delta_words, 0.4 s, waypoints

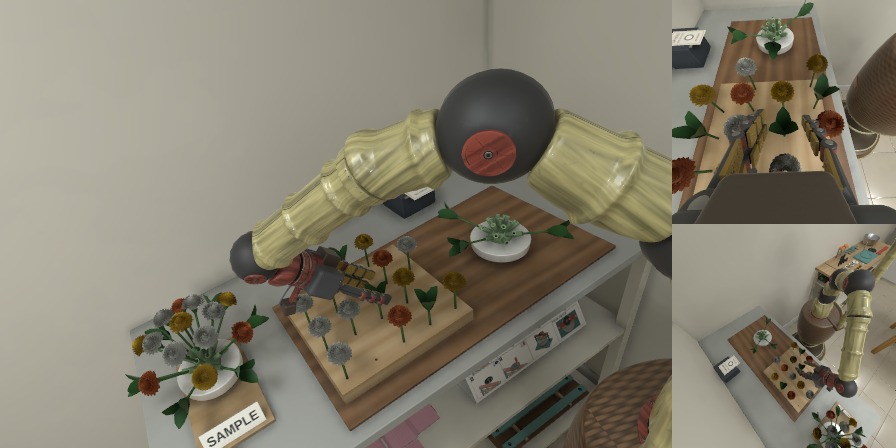R -53 619 607, 59 73 34, 49 0 -87, 58. Base. Camera 761, -12 59 80, 98 20 0

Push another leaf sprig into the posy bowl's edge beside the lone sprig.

R right 0 tipaway 0 close 28 B500500500
